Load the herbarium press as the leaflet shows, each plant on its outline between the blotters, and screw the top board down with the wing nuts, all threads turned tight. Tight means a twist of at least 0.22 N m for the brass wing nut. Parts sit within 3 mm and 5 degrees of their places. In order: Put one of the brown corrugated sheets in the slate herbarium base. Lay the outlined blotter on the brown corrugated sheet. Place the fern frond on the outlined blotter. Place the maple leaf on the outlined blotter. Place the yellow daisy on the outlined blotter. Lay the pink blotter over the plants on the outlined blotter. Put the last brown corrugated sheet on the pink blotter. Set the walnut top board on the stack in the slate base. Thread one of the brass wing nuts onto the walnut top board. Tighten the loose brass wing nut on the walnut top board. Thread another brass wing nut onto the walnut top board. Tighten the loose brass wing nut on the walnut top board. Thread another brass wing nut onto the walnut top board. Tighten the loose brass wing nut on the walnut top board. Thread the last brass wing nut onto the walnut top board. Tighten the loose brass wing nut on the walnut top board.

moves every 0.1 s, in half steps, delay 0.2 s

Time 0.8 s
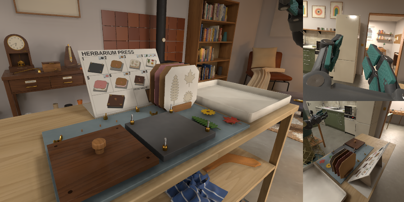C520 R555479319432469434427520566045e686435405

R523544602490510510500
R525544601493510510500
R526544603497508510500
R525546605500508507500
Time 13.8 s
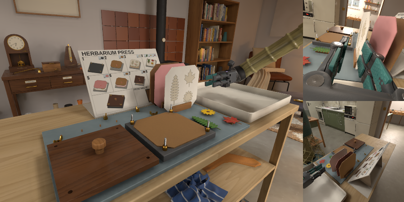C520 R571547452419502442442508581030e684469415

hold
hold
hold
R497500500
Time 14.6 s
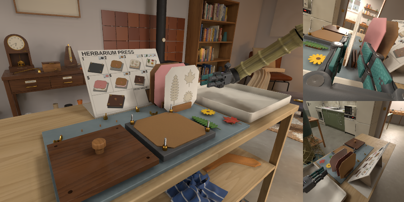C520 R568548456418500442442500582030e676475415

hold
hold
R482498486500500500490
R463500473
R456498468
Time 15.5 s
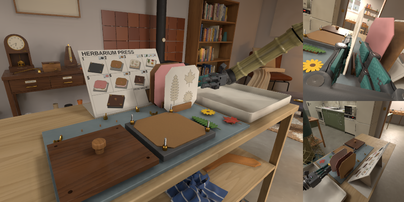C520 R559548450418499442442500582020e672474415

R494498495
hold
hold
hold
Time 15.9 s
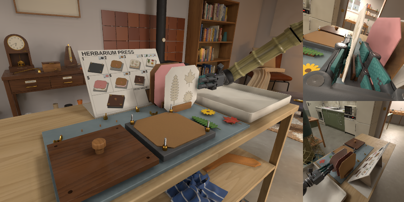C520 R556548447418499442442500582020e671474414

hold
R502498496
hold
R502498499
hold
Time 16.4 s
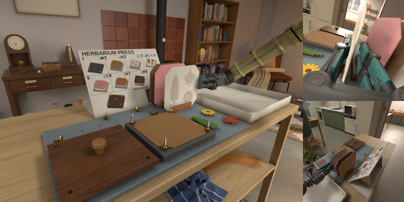C520 R556548447418499442442500582020e671474414

hold
hold
R499498498500500500480
hold
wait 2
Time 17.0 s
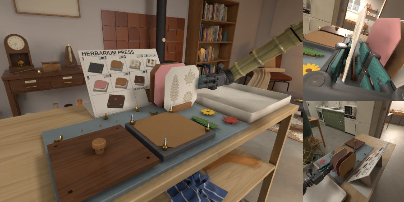C520 R556548447418499442442500582014e671474415

R500482497
R500450497
R502418499
R502398499
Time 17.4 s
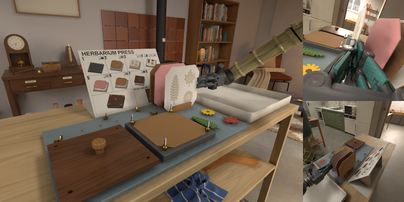C520 R556547447418499442442500582001e672473414

R501406482494500495500
R502434449480500483500
R502464432467500472500
R497486435462500468500
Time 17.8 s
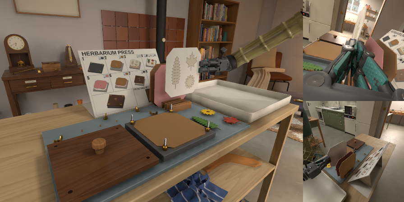C520 R556527446418500443443502582001e678460413

R488502439461500467500
R480510443461502467500e475462486
R476516443461502464500e468464486
R474522447463504463500e463472487
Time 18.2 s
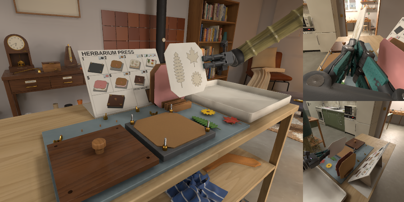C520 R555523432418503443448537577001e681448410

R470526453464506464500
R468530456464508464500
R465532459464508464500
R462536458463508463500
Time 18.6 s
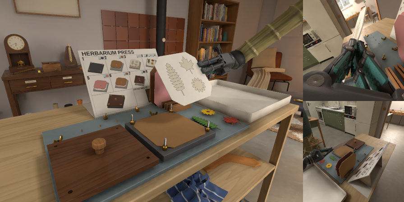C520 R550528420418509444466570562001e674442407

R461540457463508463500
R461540457464508464500
R459538458464508464500
R461538457464508464500
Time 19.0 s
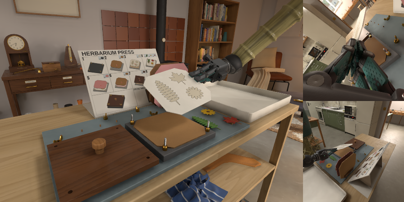C520 R542536411418516445492591540001e662439404

R470530465474506472500
R485514483488502487500
hold
R503498500
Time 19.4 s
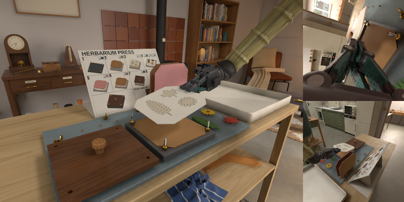C520 R533545403420523445517597515001e649439400

hold
R500508490
R504524475e496506501
R507534472e492514503
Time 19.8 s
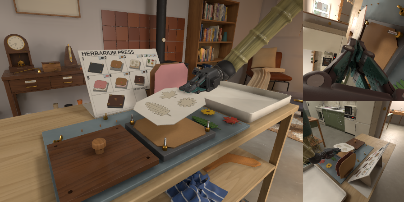C520 R533545402420523444519597514001e648439400

R504538482
R501536492
R498532497
R498526497
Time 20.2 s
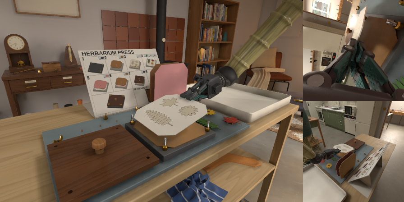C520 R534552398420523444519597514001e647442401

R494514495
R494504495
hold
hold
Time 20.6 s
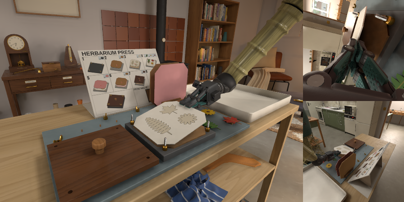C520 R533557397420523444518597514001e645447402

hold
hold
hold
R500500500500500500540
R500500500500500500540
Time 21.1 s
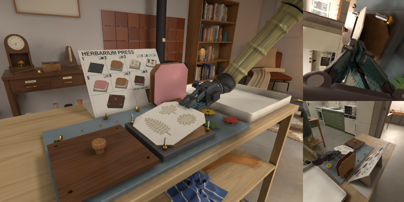C520 R533557397420523444519597514001e645447402

R499500498500500500540
R499498498500500500520
hold
hold
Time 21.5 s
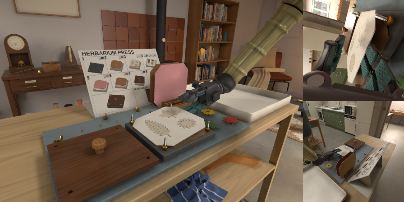C520 R533557397420523444519597514047e645447402

R500502497504500495500
R498504497511500485500
R495502496518500477500
R495500496518500474500
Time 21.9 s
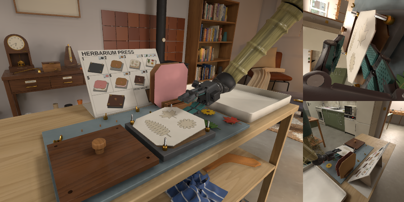C520 R533558397421527445522596516048e644446401

R496502495518500474500
R498504497518500474500
R508500507516502478500
R525496517509500486500
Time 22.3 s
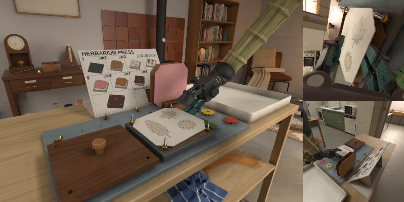C520 R532559396428548450539588528048e637435393

R532490516513504488500
R527480510524514485500
R519470499534518482500e498414437
R517466493540518480500e494412428
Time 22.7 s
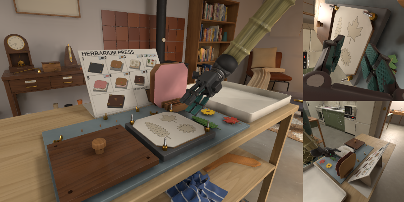C520 R537558400433562458550579536048e633426386

R518470494542518479500e496420431
R522478499543516481500e501434440
R519488499540514483500e513456463
R516496495533510484500e538486507
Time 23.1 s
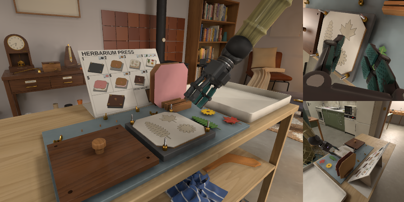C520 R542551399439579488566558548048e634408373

R515502494528506484500e570514555
R516504498528506487500e581538577
R520512500535508484500e555544564
R522518496545510480500e503532528
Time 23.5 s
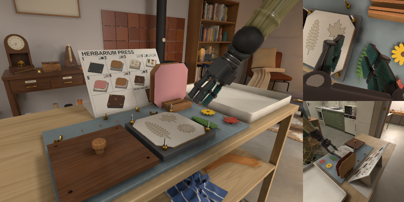C520 R545551398449585513575537555048e643404375

R520522493547508480500e456518495
R518522491544506482500e433510477
R514516495529504489500
hold
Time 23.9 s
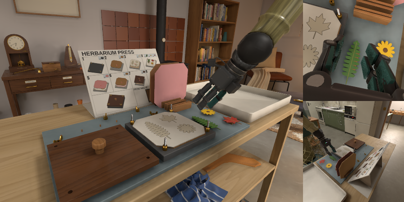C520 R550555398462582542581508558048e646411382

hold
hold
R500524497500500500516
R502546499
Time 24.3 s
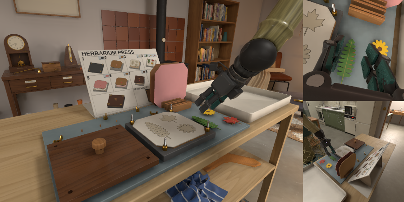C520 R552556398465579550582500557048e640412379

R503548500499500498500
R502534499
R500526497
R499524498
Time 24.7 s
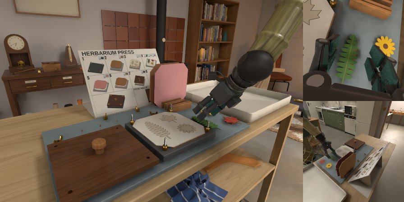C520 R552565398466580550582500557064e637418383

R500516500
hold
hold
hold
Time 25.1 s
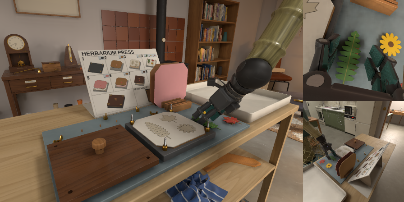C520 R552569398466580549582500557064e636422385

R500500500500500500482
hold
hold
hold
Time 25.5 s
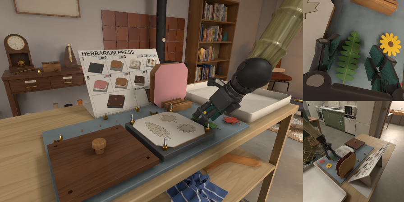C520 R552569398466580550582500557057e636422385

R499494498
R500470500e505472484
R500442500e513450471
R496430495
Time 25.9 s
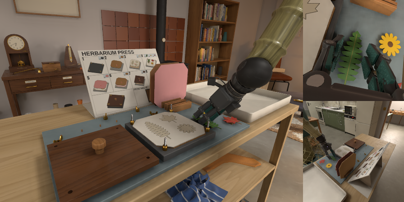C520 R552567398466580549582500557049e636422385

R488436491
R465458483
R440478472
R423490462e435498456
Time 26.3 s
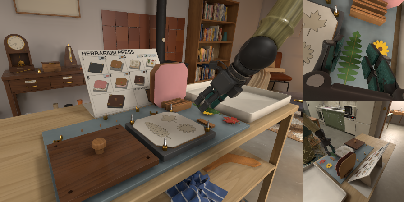C520 R550554397466580550582500557049e639411378

R416498457e428506456
R414500454e428514459
R414502457e433518463
R411502456e436522463
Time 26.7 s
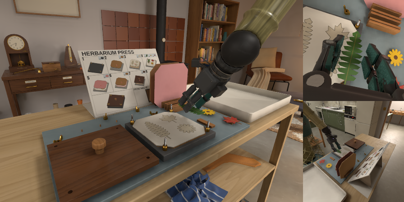C520 R533552388466580550582499557049e626410369

R412502455e440524462
R414502454e441526464
R419502458
R451500474
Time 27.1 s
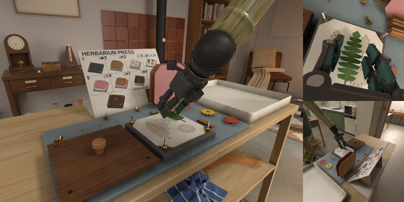C520 R514553378466580550582499557049e612414360

R484500492
hold
hold
hold
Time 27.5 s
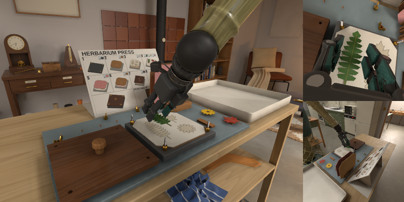C520 R505553374466580550582500557049e604418356

hold
hold
R501500502
hold
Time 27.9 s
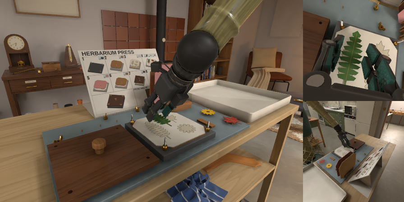C520 R505553374466580550582500557049e604418356

hold
hold
R502518499
R500536500
R497538500
